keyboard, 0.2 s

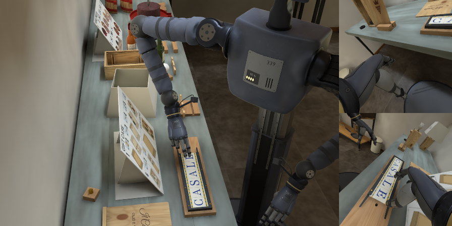R 67 1085 1173, 19 98 -7, 14 -10 -98, 74, tips 15 2 124, 24 92 126, 7 91 125, -10 40 66, -22 39 60. L 382 1189 921, -27 95 16, 53 1 85, 96, tips 15 12 123, 21 -106 124, 4 -106 125, -12 -107 122, -28 -104 102. Base. Camera 1960, 0 61 79, 100 0 0

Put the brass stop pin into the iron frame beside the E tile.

R> a34 r25 s13 i3 q2 j1 x22 thumb 0 9 0 index 0 -8 0 middle 0 -7 0
